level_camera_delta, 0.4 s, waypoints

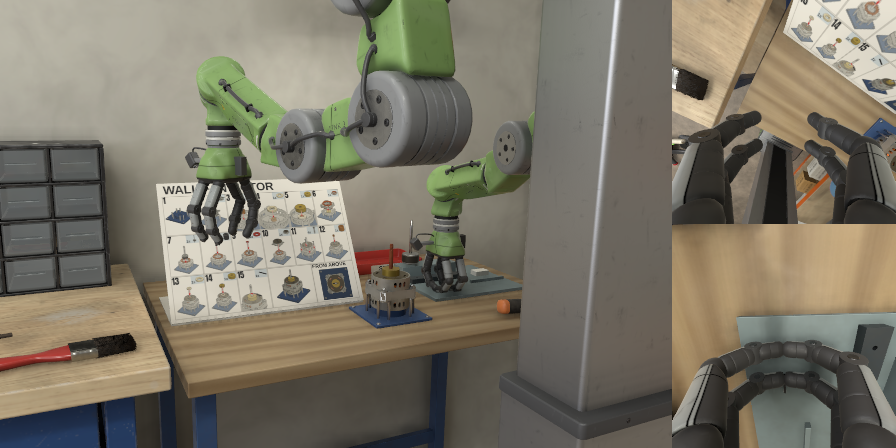R 257 418 1353, 0 100 0, -41 0 91, 0, tips 18 -6 130, 18 6 130, -18 7 130, -18 -7 130. L -192 213 1034, 0 100 0, 60 0 80, 51, tips 18 33 147, 18 -33 147, -18 -33 147, -18 33 147. Base. Camera 423, 0 19 98, 100 -1 0

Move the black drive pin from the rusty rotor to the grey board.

R500500500500500500514t500491500i500509500m500509501r500491501 L500500500500500500501t500500500i500499499m500499499r500501499 B500500500
